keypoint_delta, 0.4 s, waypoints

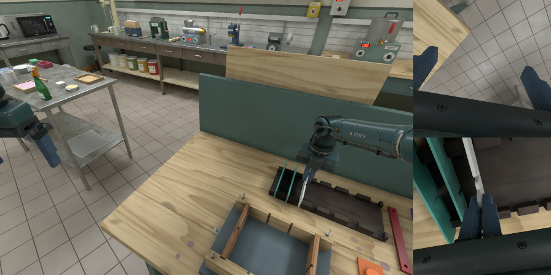R 345 515 476, -1 100 -1, 87 0 -50, 4. L -371 278 304, 0 100 1, -100 0 0, 110. Base. Head 0 36. Camera 593, 0 59 81, 100 0 0

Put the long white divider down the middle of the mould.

R497430494502499498495499503 L500500500 B500500500
